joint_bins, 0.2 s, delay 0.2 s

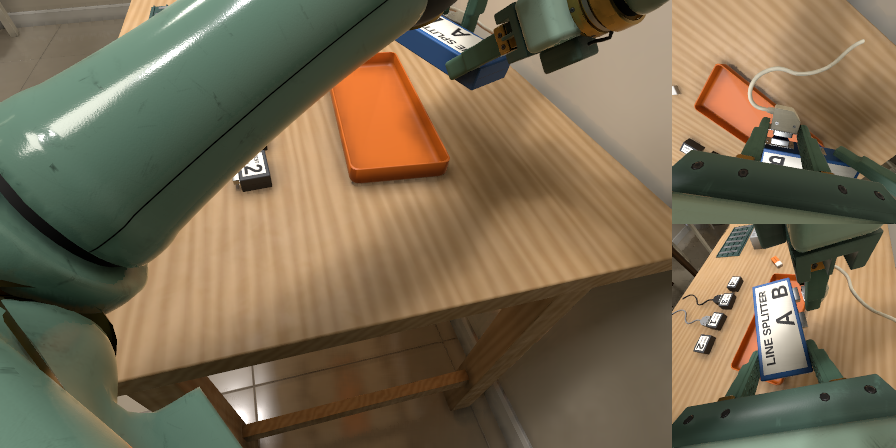R joints 121 -17 -86 35 -81 69 -50, 647 239 140, 9 71 -70, 98 -17 -4, 60. L joints 130 -10 99 34 27 125 -79, 715 318 146, 0 8 -100, -19 -98 -8, 39. Torso joints 118. Camera 233 56 341, 45 46 -76, 71 -70 0

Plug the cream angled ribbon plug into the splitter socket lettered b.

128 128 128 128 128 128 128 115 129 122 127 141 127 126 126 0 128
